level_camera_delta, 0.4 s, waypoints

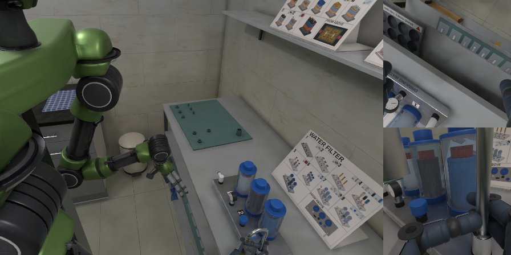R 249 788 476, 52 5 85, 85 2 -52, 0, tips 0 25 119, 12 31 146, -12 32 145. L -45 778 699, 41 90 -16, -52 37 77, 126, tips 0 75 145, 12 -74 147, -12 -74 147. Base. Camera 883, 2 56 83, 100 -4 0

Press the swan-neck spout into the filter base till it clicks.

R500495500500500500500t500508492i500484497m500483497 L500500500500500500500 B500500500
